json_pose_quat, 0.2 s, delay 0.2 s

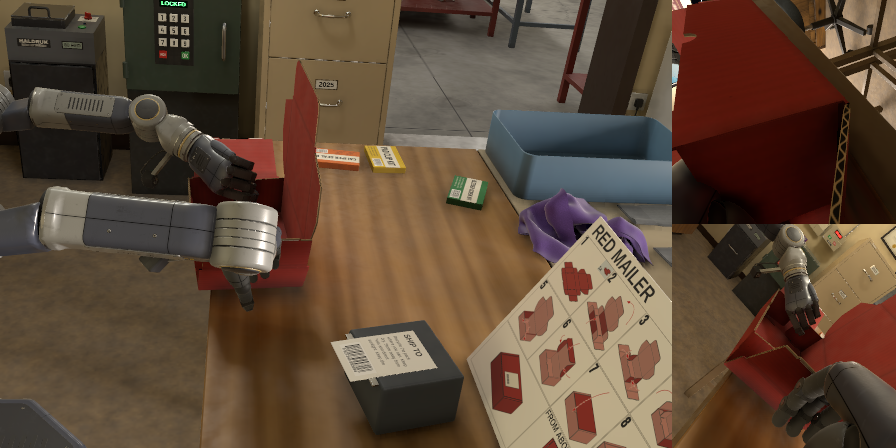R 560 -251 92, 15 25 -96, -10 97 24, 31, tips 15 24 125, 21 70 126, 4 70 125, -13 70 122, -28 73 109. L 583 117 49, 90 15 -40, -16 99 0, 0, tips 16 -37 106, 20 -51 106, 7 -45 62, -10 -43 55, -22 -42 51. Base. Camera 549 -1104 675, 12 86 -49, 99 -9 9
{"right": {"position": [0.560, -0.251, 0.092], "rotation": [0.083, -0.040, 0.988, 0.122], "gripper": 0.031, "thumb": [0.015, 0.024, 0.125], "index": [0.021, 0.070, 0.126], "middle": [0.004, 0.070, 0.125], "ring": [-0.013, 0.070, 0.122], "little": [-0.028, 0.073, 0.109]}, "left": {"position": [0.583, 0.117, 0.049], "rotation": [0.546, -0.066, 0.834, 0.045], "gripper": 0.000, "thumb": [0.016, -0.037, 0.106], "index": [0.020, -0.051, 0.106], "middle": [0.007, -0.045, 0.062], "ring": [-0.010, -0.043, 0.055], "little": [-0.022, -0.042, 0.051]}, "base": [0.000, 0.000, 0.000]}

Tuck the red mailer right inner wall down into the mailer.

{"right": {"position": [0.555, -0.189, 0.120], "rotation": [0.036, -0.044, 0.987, 0.151], "gripper": 0.032, "thumb": [0.015, 0.023, 0.124], "index": [0.022, 0.070, 0.125], "middle": [0.003, 0.070, 0.126], "little": [-0.027, 0.073, 0.109]}, "left": {"position": [0.583, 0.114, 0.043], "rotation": [0.561, -0.061, 0.825, 0.043], "thumb": [0.020, -0.055, 0.095], "index": [0.023, -0.035, 0.095], "ring": [-0.010, -0.044, 0.055], "little": [-0.022, -0.042, 0.050]}}
